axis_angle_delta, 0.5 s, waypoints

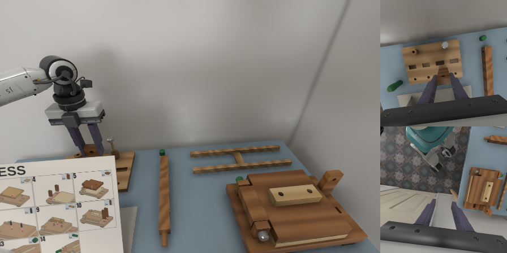R 330 -266 327, 0 0 -100, 83 56 0, 50. L 375 515 148, 1 1 -100, 56 -83 0, 39. Base. Camera 148 41 529, 73 38 -56, 47 -89 0

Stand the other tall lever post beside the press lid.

right position: 0.0 0.0 0.0
left position: -1.7 -2.0 0.7; rotation: -0.72 0.68 0.11 0.5; gripper: 2.9
base: 0.0 0.0 0.0
